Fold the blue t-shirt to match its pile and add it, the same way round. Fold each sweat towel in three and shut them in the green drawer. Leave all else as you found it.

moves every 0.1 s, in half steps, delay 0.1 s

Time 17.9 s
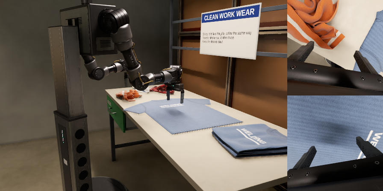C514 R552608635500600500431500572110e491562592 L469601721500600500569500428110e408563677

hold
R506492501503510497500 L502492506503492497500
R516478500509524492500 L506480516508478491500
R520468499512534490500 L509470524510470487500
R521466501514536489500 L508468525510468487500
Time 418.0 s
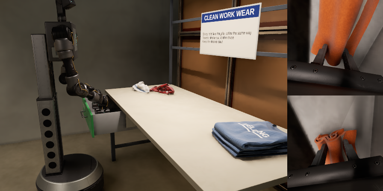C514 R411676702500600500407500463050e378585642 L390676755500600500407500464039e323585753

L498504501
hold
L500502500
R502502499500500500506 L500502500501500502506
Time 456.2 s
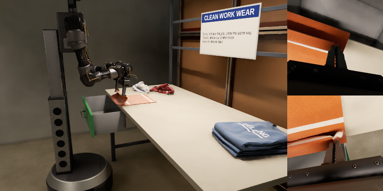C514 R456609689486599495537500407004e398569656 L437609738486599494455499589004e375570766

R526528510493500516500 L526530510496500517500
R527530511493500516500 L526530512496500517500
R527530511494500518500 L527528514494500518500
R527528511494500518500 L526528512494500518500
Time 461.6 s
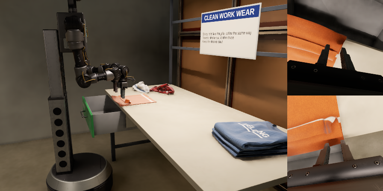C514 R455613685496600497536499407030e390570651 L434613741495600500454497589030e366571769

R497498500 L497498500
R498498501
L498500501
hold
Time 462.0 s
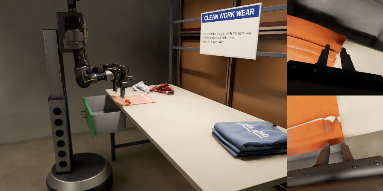C514 R455613685496600497536499407030e390570651 L433613740495600500454498589030e366571769

hold
hold
R494510505502500499528 L499510493499500498528
R489522509502500496500 L500522487500500497500
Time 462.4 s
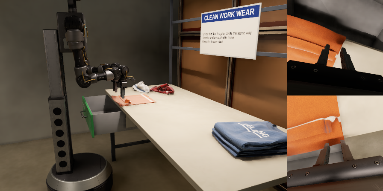C514 R455613685496600497536499407030e390570651 L433613741495600500454498589030e365571769

R486530511502500496500 L497528484499500496500
R488530510503500495500 L496528485501502494500
R487528513 L496528485501502494500
R489528512503500497500 L500528487
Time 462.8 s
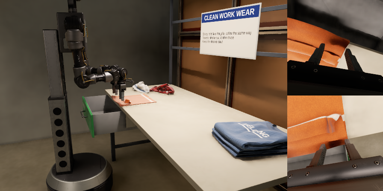C514 R452618688498600498536499407058e388571648 L433618738498600500455499589058e363571768

R500528510503500497500 L506528495499500498500
R514526507 L514526501
R526518510 L525518508
R533508514 L533508512
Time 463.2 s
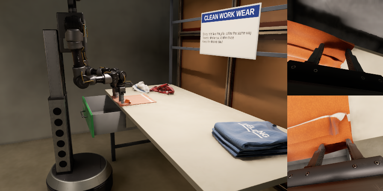C514 R452624690500600500536500407058e389571646 L434624737499600500455500589058e363571767

R538502518 L538502515
R542500517 L541500518
R541500515 L542500517
R541498515 L542500517
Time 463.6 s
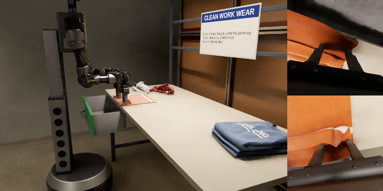C514 R460626693500600500536500407058e396570649 L442626739499600500455500589058e368571764

R542498517 L544498516
R544498516 L542498517
R542498517 L542498517
R541500515 L542500517
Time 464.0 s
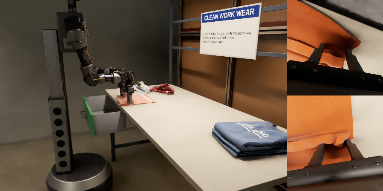C514 R467625696500600500536500407058e405568653 L449625742499600500455500589058e376569762

R541500515 L542498517
R541496515 L541496515
R536486515500500497500 L534488513502500496500
R529476513502500496500 L530476511
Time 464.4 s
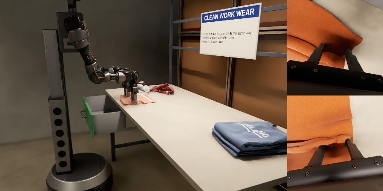C514 R477625700500600500536500407058e414565657 L459625746499600500455500589058e384567761

R525470511502500496500 L525470511502500496500
R525466511502500496500 L525468511502500496500
R526468510502500496500 L525470511502500496500
R525472508502500496500 L526472510502500496500
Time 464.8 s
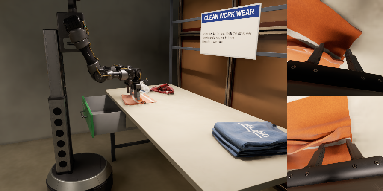C514 R483619702503600501536500407058e417563659 L465620749502600501455500589058e388566763

R517482504 L515482506
L504492502
hold
hold
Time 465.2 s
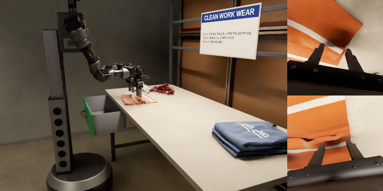C514 R487616703504600502536500407058e420562660 L468616750504600502455500589058e390565763

hold
hold
hold
B506500500
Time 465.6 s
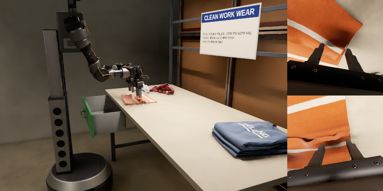C514 R486616703505600502536500407058e419562660 L468616750504600502455500589058e390565763

B519500500
B531500500
B533500500
R510506502 B524500500
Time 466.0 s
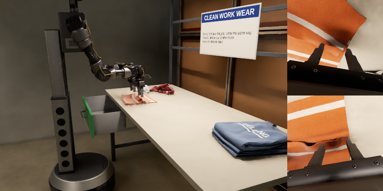C514 R492615704505600502536500407058e426562662 L474615751505600502455500589058e397565765

L500500500
L486492496500500497500
hold
hold
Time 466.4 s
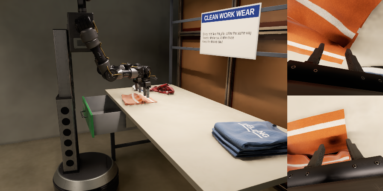C514 R502617706503600502536500407058e432562663 L484617753503600502455500589058e403565766

hold
hold
hold
hold
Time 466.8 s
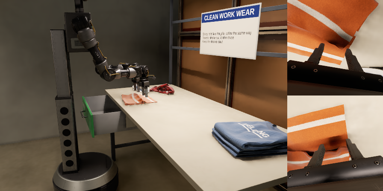C514 R500616706504600502536500407058e432562663 L481616752504600502455500589058e402565766

hold
hold
R507500499500516500480 L505500506500486500480
R516502500501532502500 L512500511498470501500
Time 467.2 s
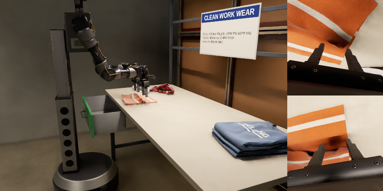C514 R499615706505600502536500407058e432562663 L481615752505600502455500589058e403565766

R516500500501538502500 L510498512497462500500
R513496500501540502500 L508496509499462498500
R512494498500540500500 L506496511500464500500
R512496498500538500500 L507498512500464500500
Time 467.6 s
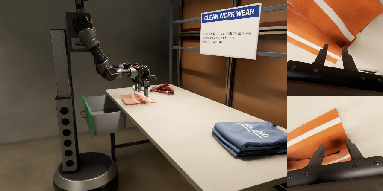C514 R502616706504600502512501401052e434561664 L483615755504600502435502576038e404565767

R513500500501538502500 L509500514497462500500
R514500501503538500500 L510498512499464498500
R513496500503540500500 L509496511500464500500
R512496498500538500500 L506496511500464500500
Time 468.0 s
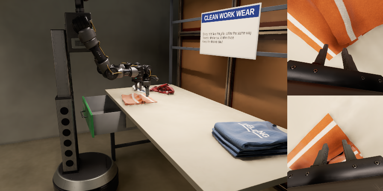C514 R505615706504600501483502401038e436560665 L485615757504600501417502556038e406564767

R512496498500538500500 L507498512497462500500
R513498500501538502500 L507498512497464500500
R513498500501540502500 L509498511500464500500
R513498500501540502500 L509498511500464500500
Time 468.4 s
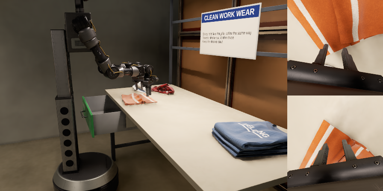C514 R507614705504600501456503410038e438558666 L486614760504600501405503532038e408563767

R513498500500538500500 L507498512500464500500
R513498500500538500500 L507496512497464500500
R513498500501538502500 L507496512497464500500
R514496499503538500500 L509498511499462498500
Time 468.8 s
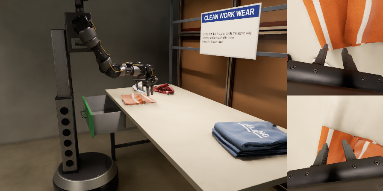C514 R510614705503600501433503426038e441557667 L488614762503600501400503506038e411562768

R513498497502538499500 L509498511500462500500
R512498498500538500500 L507498512500464500500
R513498500501540502500 L507496512500464500500
R513498500501536502500 L506498511498466501500
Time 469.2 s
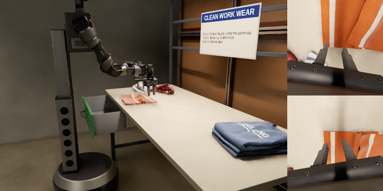C514 R513614705503600501415503448038e443555669 L490613764503600501402503479038e413561768

R507498499500522500500 L505498506498480501500
R503498500500508500500 L501500502500492500500
R500498500 L500500500
hold
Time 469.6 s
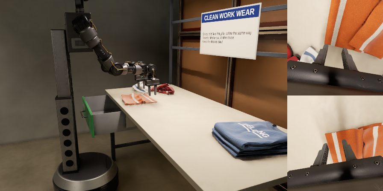C514 R515614705503600501407503464038e444554670 L491613766502600501407503463038e415560768

hold
hold
R501502502
R503502500 L501500502
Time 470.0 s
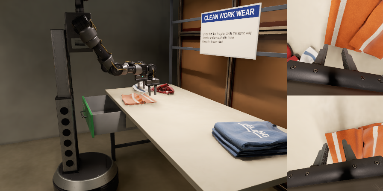C514 R514613705503600501407503463038e444554670 L491613766503600501407503463038e415560768

hold
L502500499
hold
hold
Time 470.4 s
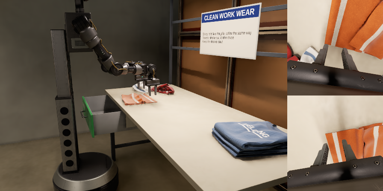C514 R515614705503600501407503463038e445553670 L491613766502600501407503463038e415560768

R500526500498500501500 L501526502e507494481
R502552499498500504500 L504552502498500501500e514490467
R502564499e513482523 L507566499498500504500e518488465
R503558497500502503500 L507560499498502504500e518488475
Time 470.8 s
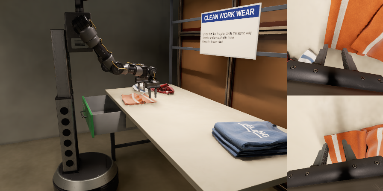C514 R515621705501600500407501463038e446552672 L492620766502600500407502463038e416559764

R500536500 L504536499
L502512499
L500500500
R499498498
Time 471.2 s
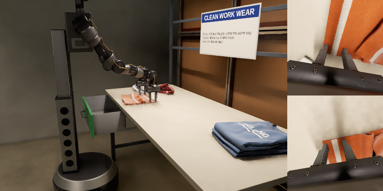C514 R515627705500600500407500464038e448549674 L493627766500600500407500464038e419557761

hold
hold
R500502500 L500502500
R500504500 L498504501
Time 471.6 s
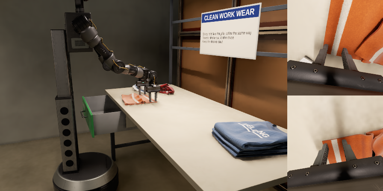C514 R515627705500600500407500464038e448549674 L493627766500600500407500464038e419557761

R500506500 L497506500
R500508500 L500508500
R500510500 L500508500
hold
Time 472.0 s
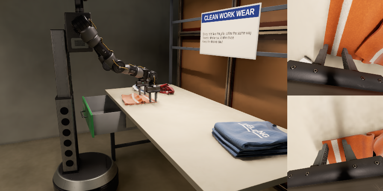C514 R515628705500600500407500464038e448549675 L493627766501600500407500464038e419557761

hold
L500508500
R500508500498500501492 L500508500500500500492
hold
R500508500500500500492
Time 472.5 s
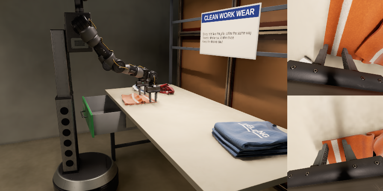C514 R515628705500600500407500464038e449548675 L493627766501600500407501464038e419557761

L500510500
hold
L500508500
R499508498500498500493 L500508500500500500493
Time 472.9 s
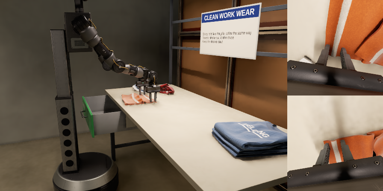C514 R515628705500600500407500464030e449548675 L493627766501600500407501464030e419557761

hold
R499510498
hold
R499508498498500501494 L498508501500500503494
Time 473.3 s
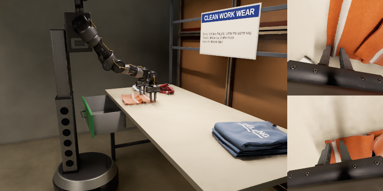C514 R515628705501600500407501463023e449549675 L493627766501600500407501464024e419557761

hold
hold
hold
R500510500501500502493 L500508500500500500493
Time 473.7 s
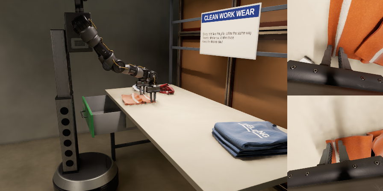C514 R515628705500600500407500464017e449549675 L493627766500600500407500464018e420557761

hold
R499508498
L500510500
R500508500498500501495 L500510500500500500494
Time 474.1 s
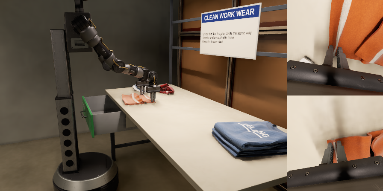C514 R515628705500600500407500464011e449549675 L493627766501600500407500464011e419557761

R500508500498500501495 L498508501500500500494
R499510498
R499510498500500500500
R499508498
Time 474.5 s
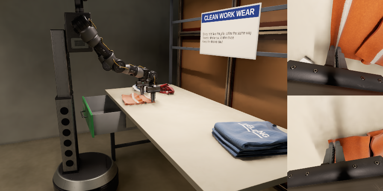C514 R515628705500600500407500464005e449548675 L493627766501600500407501464005e419557761

R499508498500500500490 L498510501501498502490
hold
hold
R499510498 L498508501
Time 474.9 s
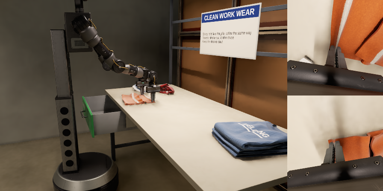C514 R515628705500600500407500464004e449549675 L493627766501600500407501464004e419557761

hold
hold
R499508498
L498510501
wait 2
R499484498502500496500 L496484501502508496500
R496460498504500492500 L492460499502516490500
R493442498505500488500 L490444498503518487500
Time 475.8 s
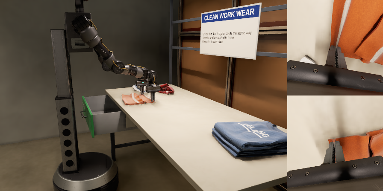C514 R515626705502600501407502464004e447550674 L492625766503600501406503467004e418558761

R490436498504500486500 L489438496503518487500
R492438499504500486500 L489438496503518487500
R494438499505500488500 L492438496504518486500
R498436501509500482500 L496436498506512482500
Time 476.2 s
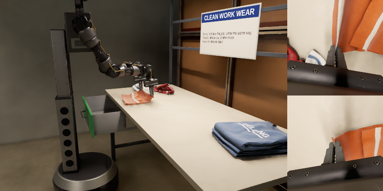C514 R514613704512599504408512464004e440557668 L490612765512599502403512479004e410562767

R499432498509500477500 L500432500504506476500
R497428500510500474500 L497430500504502473500
R497428500510500474500 L496430498505500472500
R497430500510500474500 L497428500505500472500
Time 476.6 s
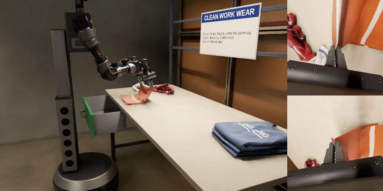C514 R513598704527596510411529465004e435561661 L490598765529596505406529484004e404565777

R498430501511500473500 L500428500504500473500e496490568
R498428501511498473500 L500428500504500473500e504482574
R497428500511498475500 L499430498504500473500e511476579
R499428498511500475500 L497428500503500472500e516466585
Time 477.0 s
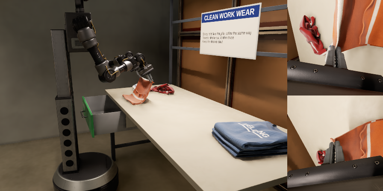C514 R513583705544588517418548468004e433564652 L489583765547588509413547485004e403562792

R500428500510500474500 L500426500503502472500
R508418504511500473500 L508418504504502473500
R514410507511500473500 L515410506505500472500
R518406509511500475500e558470460 L518406509505500472500
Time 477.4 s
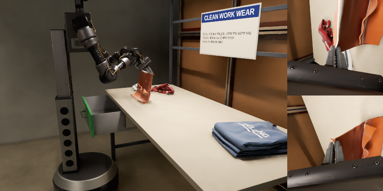C514 R513567705560577523429564472004e436563643 L490567765563577511424564487004e408553810

R519404507510500474500 L519404510503500472500
R518404509510500474500 L519402507504500473500
R515406508510500474500 L519404507505500472500e544420550
R515404508512498474500 L518402509505502472500e538420546
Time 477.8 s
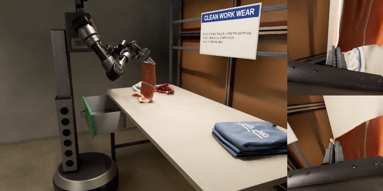C514 R517547707573563527442578477004e450554634 L493547767577563514438578489004e418538823

R518402509512498474500 L518402509504502473500e531428537
R524406514509498477500 L525406511504500476500
R533406514506500479500 L533406514503500479500
R537410516507500484500 L537408516502500480500
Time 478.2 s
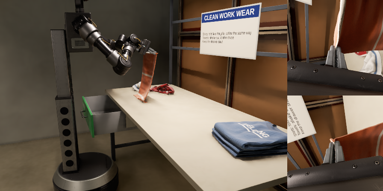C514 R521529708581549532455587482004e463543628 L497530769586549515452587492004e425523831

R538406515507500481500 L540406517502500480500
R537408516507500481500 L540406517503500479500
R536412512506500482500 L534414513505500481500e521468501
R521444506504500489500 L520442509e515472503
